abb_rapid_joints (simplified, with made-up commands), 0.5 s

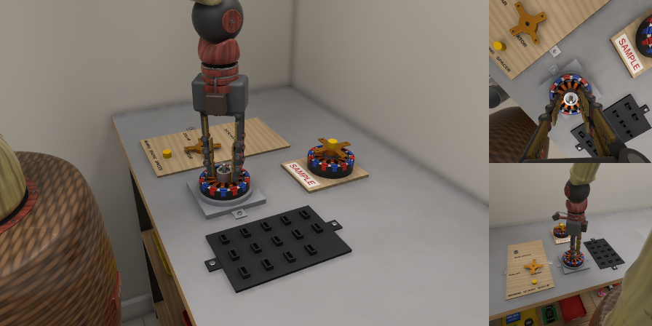R joints -27 3 41 111 0 26 136, 398 190 64, 0 0 -100, 95 -32 0, 37. Torso joints 263. Camera 335 -479 471, 13 85 -51, 99 -16 -1
MoveAbsJ [-27.3,2.5,41.0,110.8,-0.1,25.6,136.1], v10, fine, tool0;
g_MoveTo 37.4;
Set_torso [262.8];

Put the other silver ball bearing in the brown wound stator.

MoveAbsJ [-30.3,1.5,37.7,109.2,-0.1,31.5,138.7], v100, fine, tool0;
g_MoveTo 29.5;
